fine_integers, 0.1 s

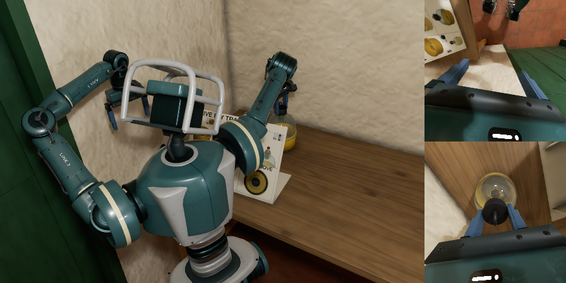R 338 -673 191, -1 -1 -100, -13 99 -1, 50. L 362 -9 422, 0 0 -100, 0 100 0, 110. Base. Camera -754 377 1071, 70 -44 -56, -58 -80 -11
33792,-67333,19103,2041,-31277,111,4984,36241,-857,42240,-11,31408,-19,11000,0,0,0

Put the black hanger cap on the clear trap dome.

33616,-67421,18503,-5273,-30918,206,3840,36290,-954,42227,-11,31416,-9,11000,2,11,1
